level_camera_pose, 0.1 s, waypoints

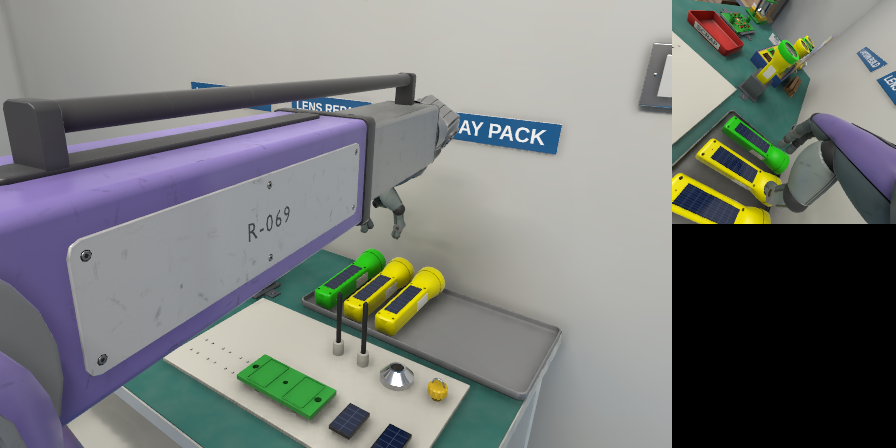R 88 330 810, 17 98 10, -74 6 66, 50, tips 15 15 122, 24 80 123, 6 80 123, -9 32 79, -18 32 70. Base. Camera 490, 1 37 93, 100 -2 0
R522583453517598510426506566050t500500500i500500500m500500500r500500500l500500500 B500500500

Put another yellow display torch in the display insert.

R535593448500600497421502561049t500499500m500499500
